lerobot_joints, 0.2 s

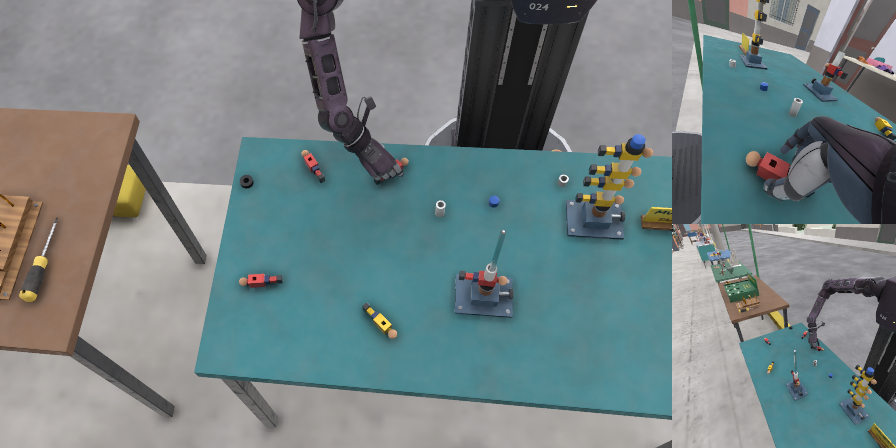R joints 4 78 -55 92 142 -33 -75, 282 -314 31, -25 29 -92, 76 65 0, 24, tips 12 15 105, 13 66 106, 6 36 62, -8 34 55, -18 33 50. Torso joints 687. Base. Camera 1122 -274 1394, -45 -11 -89, -7 99 -8
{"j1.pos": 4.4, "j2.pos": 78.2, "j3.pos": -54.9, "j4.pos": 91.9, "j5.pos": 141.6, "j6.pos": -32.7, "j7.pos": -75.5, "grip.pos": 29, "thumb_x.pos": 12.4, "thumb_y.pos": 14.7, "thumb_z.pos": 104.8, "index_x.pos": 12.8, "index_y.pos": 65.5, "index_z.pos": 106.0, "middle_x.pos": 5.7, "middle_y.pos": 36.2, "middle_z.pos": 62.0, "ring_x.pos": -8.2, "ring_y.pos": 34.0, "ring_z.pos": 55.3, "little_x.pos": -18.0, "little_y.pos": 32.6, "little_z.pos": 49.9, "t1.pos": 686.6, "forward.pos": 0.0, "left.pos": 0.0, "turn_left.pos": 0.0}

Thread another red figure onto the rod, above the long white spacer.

{"j1.pos": 6.0, "j2.pos": 76.8, "j3.pos": -57.5, "j4.pos": 90.3, "j5.pos": 143.2, "j6.pos": -32.0, "j7.pos": -77.5, "grip.pos": 11, "thumb_x.pos": 12.4, "thumb_y.pos": 25.7, "thumb_z.pos": 104.8, "index_x.pos": 12.8, "index_y.pos": 51.5, "index_z.pos": 106.0, "middle_x.pos": 5.7, "middle_y.pos": 36.2, "middle_z.pos": 62.1, "ring_x.pos": -8.3, "ring_y.pos": 34.0, "ring_z.pos": 54.9, "little_x.pos": -18.0, "little_y.pos": 32.7, "little_z.pos": 49.8, "t1.pos": 686.0, "forward.pos": 0.0, "left.pos": 0.0, "turn_left.pos": 0.0}
